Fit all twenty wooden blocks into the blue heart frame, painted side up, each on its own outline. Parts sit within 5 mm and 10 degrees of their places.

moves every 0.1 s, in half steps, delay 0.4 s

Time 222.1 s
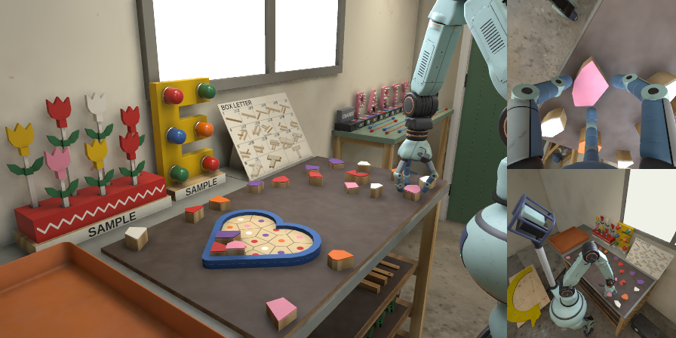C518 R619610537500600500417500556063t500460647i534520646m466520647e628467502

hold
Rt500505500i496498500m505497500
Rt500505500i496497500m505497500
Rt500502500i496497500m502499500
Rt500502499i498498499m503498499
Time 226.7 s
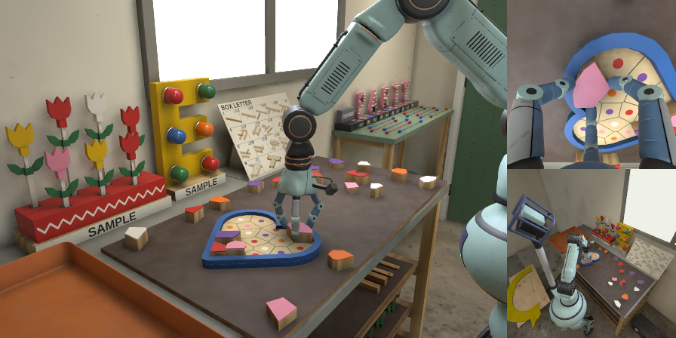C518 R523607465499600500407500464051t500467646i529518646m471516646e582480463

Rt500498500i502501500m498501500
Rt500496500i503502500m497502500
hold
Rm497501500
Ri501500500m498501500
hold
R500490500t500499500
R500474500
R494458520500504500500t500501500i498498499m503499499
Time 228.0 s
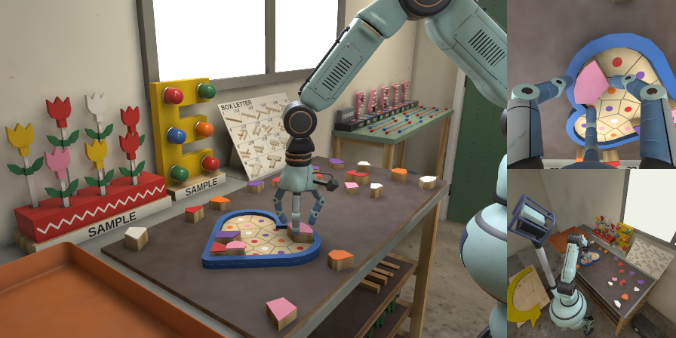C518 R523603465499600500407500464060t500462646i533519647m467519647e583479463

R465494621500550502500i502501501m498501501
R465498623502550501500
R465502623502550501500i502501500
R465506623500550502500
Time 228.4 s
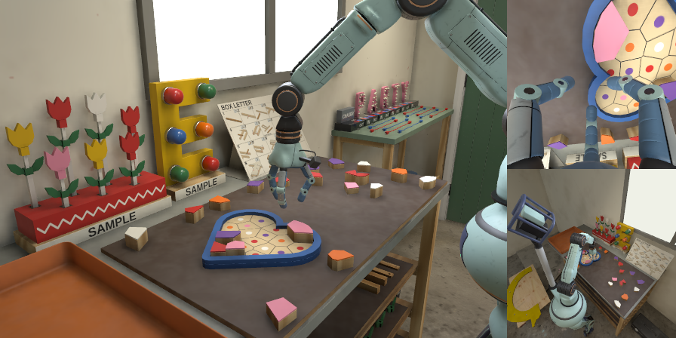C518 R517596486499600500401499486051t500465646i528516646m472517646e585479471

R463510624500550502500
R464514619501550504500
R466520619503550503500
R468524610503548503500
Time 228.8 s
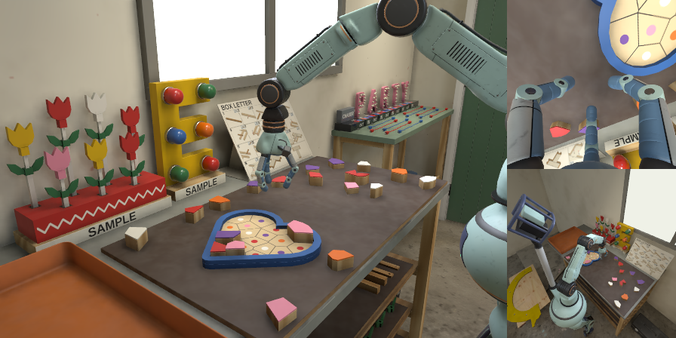C518 R510595512498600501403498524055t500465647i531518647m470518647e581487483

R472528591500542502500
R478526565500534502500
R487524540502524501500
R494514518502512501500
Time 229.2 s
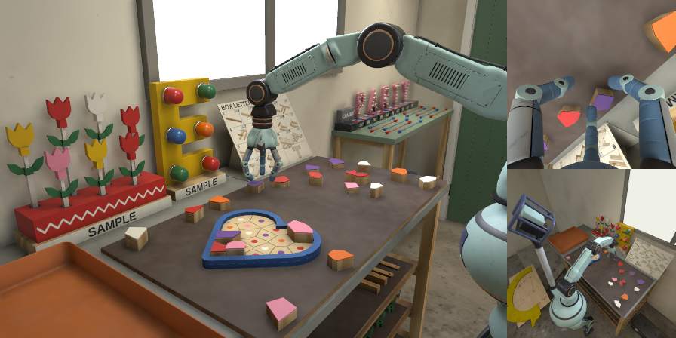C518 R502598539497600501419497559055t500465647i531518646m469518647e576505496

R497506507500504502500
hold
hold
hold
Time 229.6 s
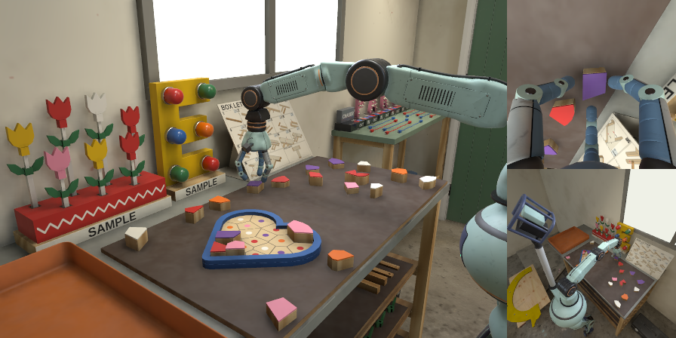C518 R499604551497600502434497575055t500465647i531518646m469518647e573525504

R498504499
R496508501500502500500
R494512501
R496516501
R498518500
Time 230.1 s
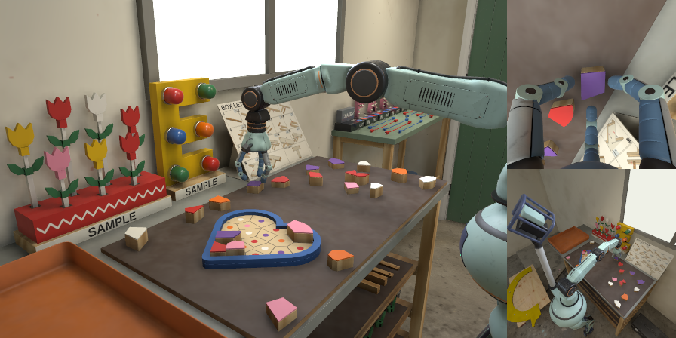C518 R498604552496600502435496576055t500465647i531518646m469518647e573527504

R500518500
R500514500
R500508500
hold
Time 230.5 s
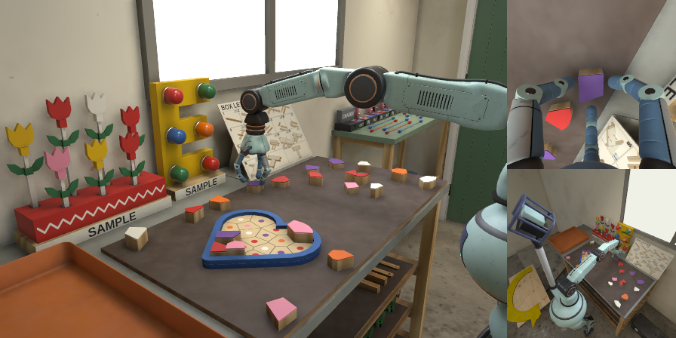C518 R498607552497600502436496577055t500465647i531518646m469518647e572530504

R500502500t500505500i496498500m505497500
hold
Rt500505500i496498500
Rt500505500i496498500m505497500
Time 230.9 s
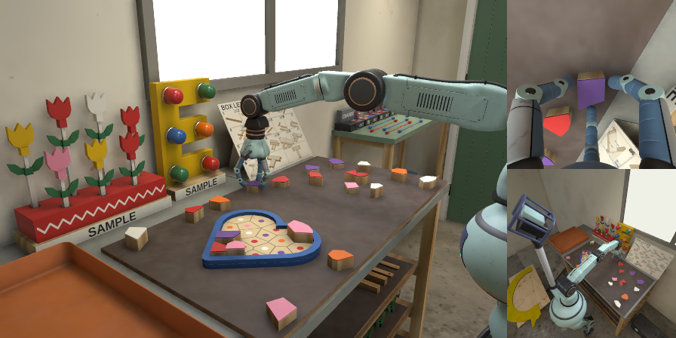C518 R498610552497600502436496577055t500465647i531518646m469518647e572532505

Rt500505500i496498500m505497500
Rt500501499i499499499m502499499
Rt500504498i494496498m506497497
Rt500506498i493495497m507496497
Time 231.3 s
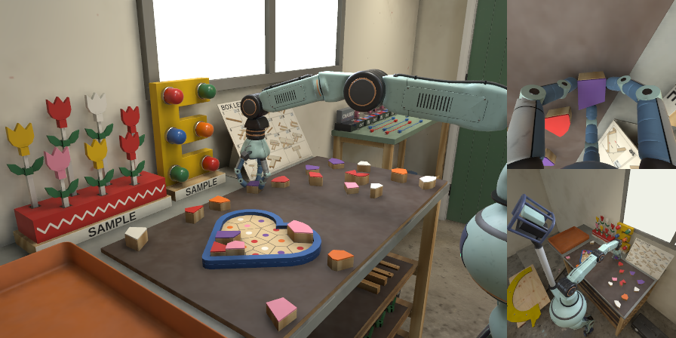C518 R498610552496600502436496577046t500469647i527516646m473516647e572532505

hold
hold
R500480498500492500500
R501460487500482500500
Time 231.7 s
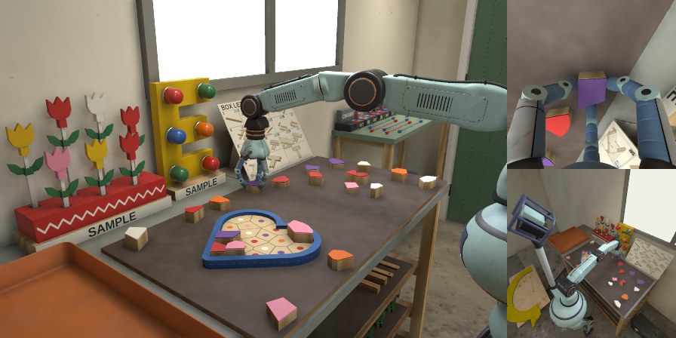C518 R498610552496600502436496577043t500471646i526516646m476514647e572532505

R504450448502468500500i494495498
R506452404501456498500
R508462377501450498500
R511476370499450496500
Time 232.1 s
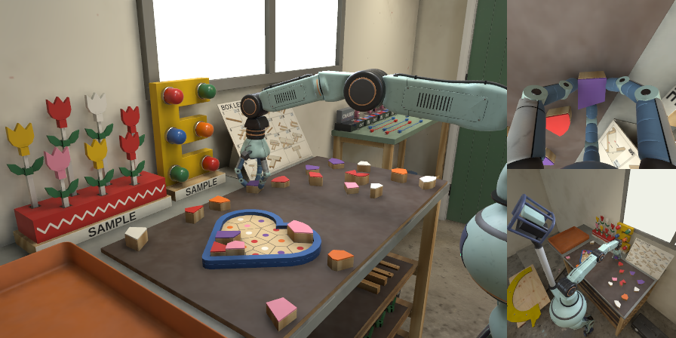C518 R497608552496600502434496575041t500471647i526515646m476514646e572531504

R512486368499450496500
R512492366499450496500
R509498364500450498500
R510504366498450499500
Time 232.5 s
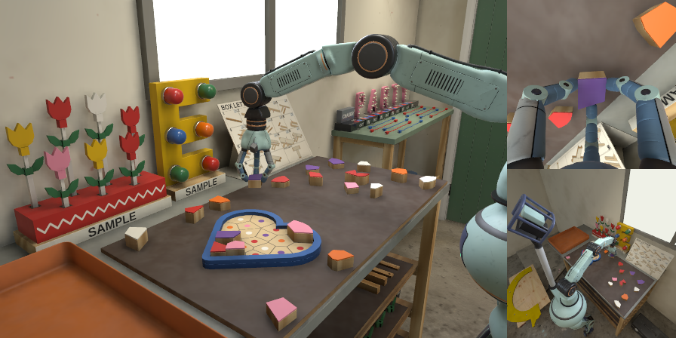C518 R499599534497600502415496552041t500471647i526515646m476514646e574508495

R510508368497450497500
R509514371499450496500
R509518387500454498500
R507522408498462499500
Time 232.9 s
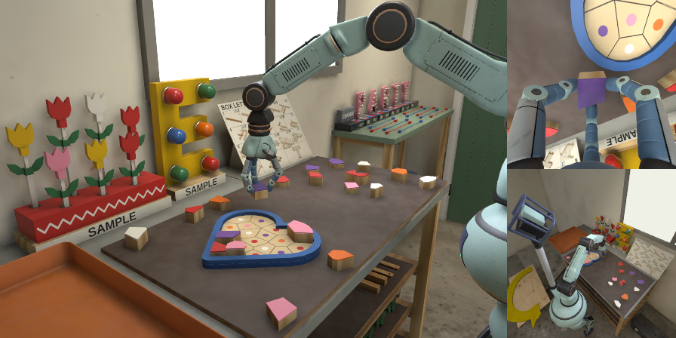C518 R501597505498600502401497517041t500471647i526515646m476514646e576494481

R504520437498472499500
R502516467498482499500
R501510485
hold
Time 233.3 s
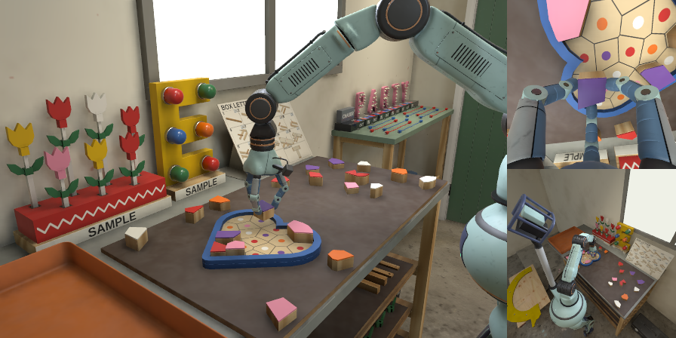C518 R503600477499600501402499480041t500471647i526515646m476514646e575489468

Rt500506498i494494498m504497499
hold
hold
R500500500
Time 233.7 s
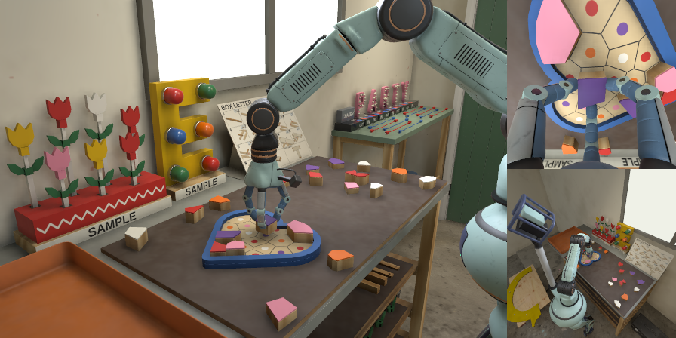C518 R504603468500600500406500466041t500471647i526515646m476514646e574490464

R500502500
R500508500
R500516500
R500516500
R500512500
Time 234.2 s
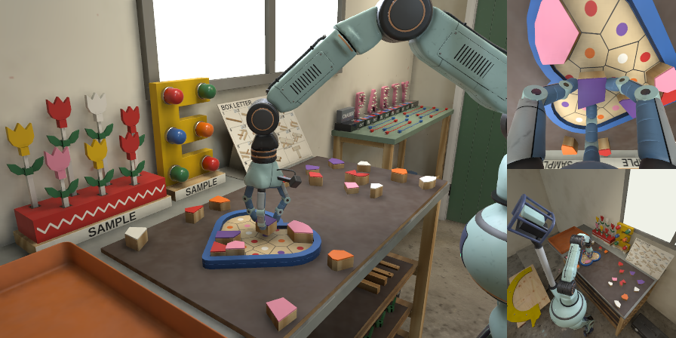C518 R504603468500600500406500466041t500471647i526515646m476514646e574490464

R500506500
hold
hold
Rt500505498i495495498m503498499
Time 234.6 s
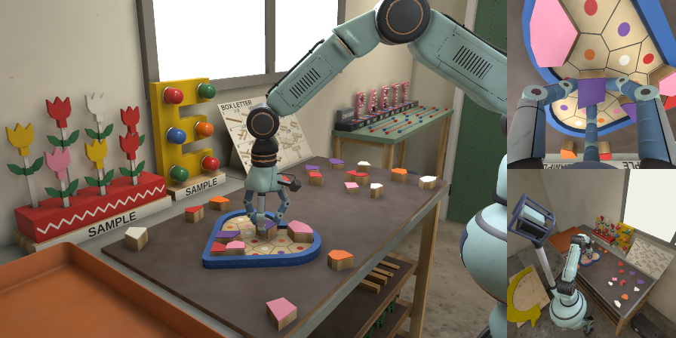C518 R504606468500600500406500466041t500471647i526515646m476514646e573491464

Rt500502500i498498500m501499500
Rt500499500i501501500m499501500
Rt500497500i503502500m497502500
Rt500495500i504502500m495503500
Ri504502500m496502500
Rt500497500i501501500m497502500
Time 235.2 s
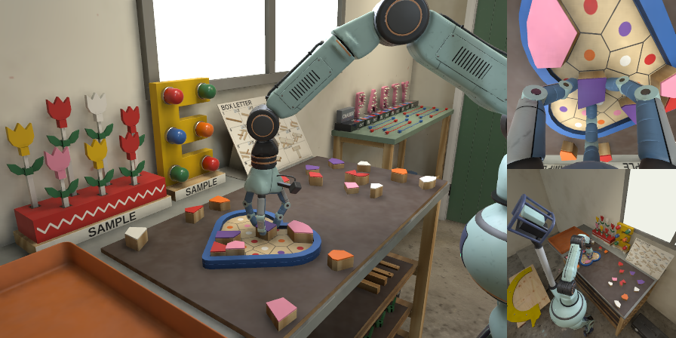C518 R504607468500600500406500466042t500471647i526515646m476514647e573492464

Rm498501500
R500498500t500495500i504502500m495503500
R500482500
R503464505500496500500
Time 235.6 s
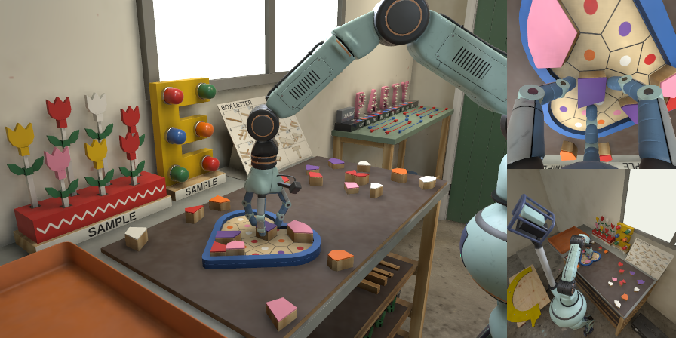C518 R504607468500600500406500466051t500466647i530517647m472517647e573492464

R516454533500492502500
R534454566500490500500m499500500
R547466594500488500500
R554480607500488500500
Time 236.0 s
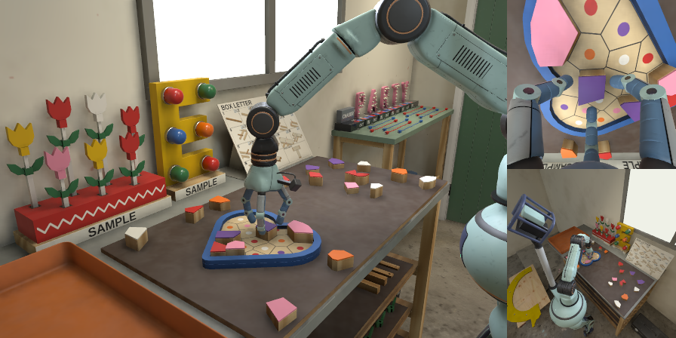C518 R504604468500600500406500466061t500461647i533519647m467519647e573491464

R557488612500488500500
R555492612502488500500
R555494614501490498500
R557496612500490498500
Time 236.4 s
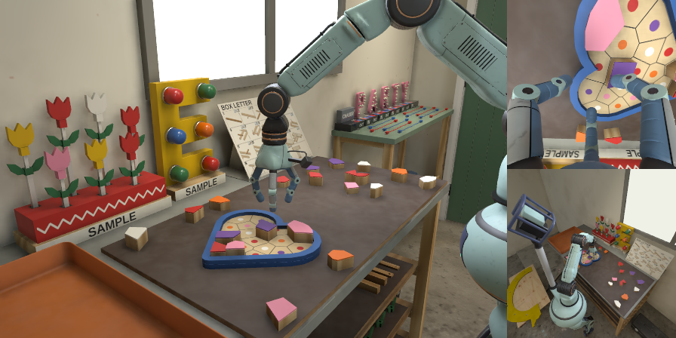C518 R511596484499600500409499458062t500461647i534520647m466520647e580483470

R557498614500488500500
R557498614502488500500
R557498614502488500500
R555500611502488500500
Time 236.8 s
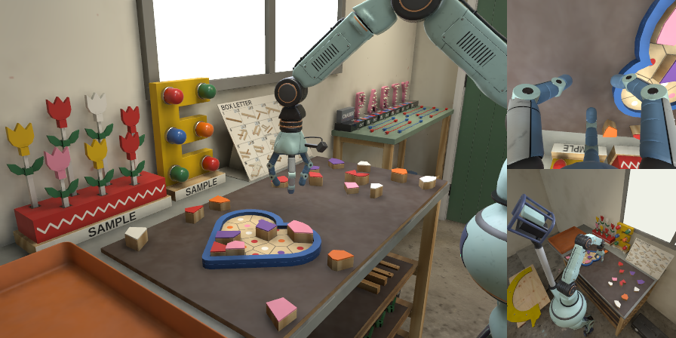C518 R524594508499600500413499451063t500461647i534520647m466520647e588480481

R555502612502490500500
R555504614502490500500
R555504612500488500500
R555506611500488500500
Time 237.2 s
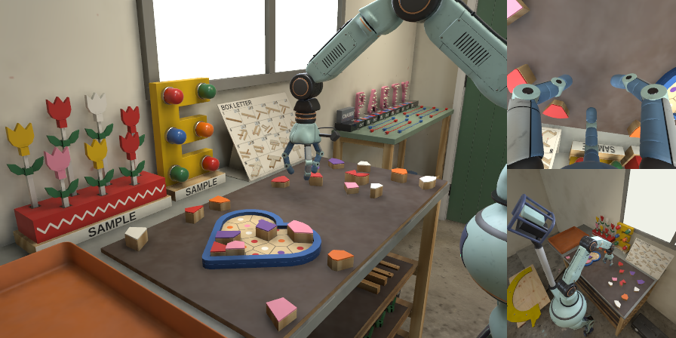C518 R536594533499600500418499443063t500461647i534520647m466520647e594480492

R557506612502488500500
R555508614502490500500
R555510612502490500500
R555512612502488500500
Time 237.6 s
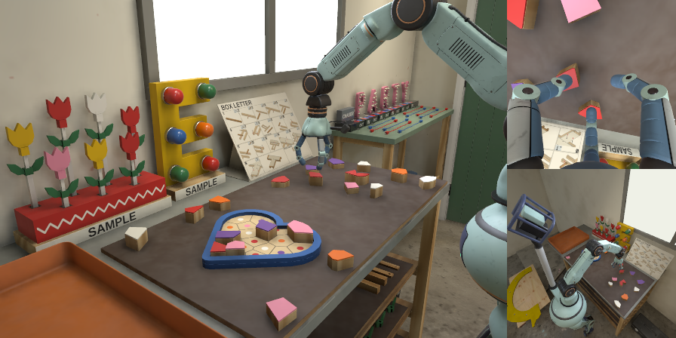C518 R548594558499600499423499436063t500461647i534520647m466520647e599484504

R555514611502488500500
R554518609502488500500
R547522594502490500500
R538524575500492500500
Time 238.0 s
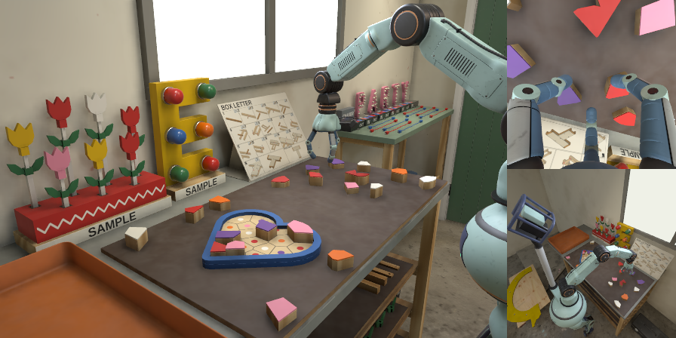C518 R561596582499600500429499429063t500461647i534520647m466520647e604493517

R523522548500494502500
R512516526502496501500
R505508511
hold
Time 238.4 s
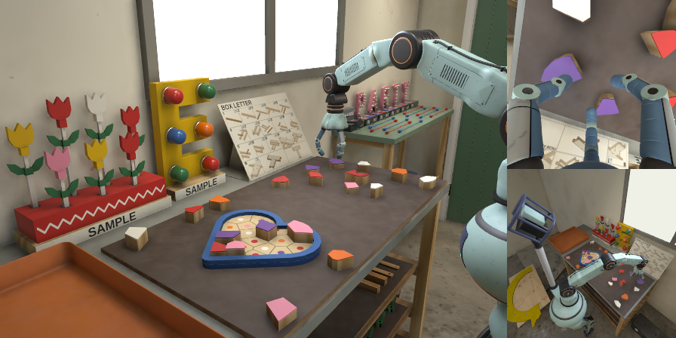C518 R572600604500600500435500424063t500461647i534520647m466520647e608508530

hold
hold
B500498500
B500492500
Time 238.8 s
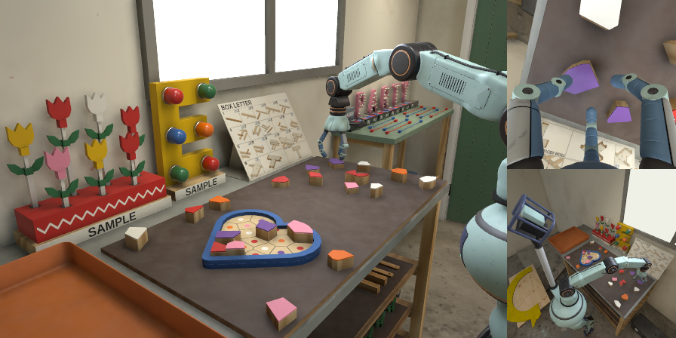C518 R574603609499600500437500422063t500461647i534520647m466520647e610516534

B500487500
B500486500
B500491500
hold
hold
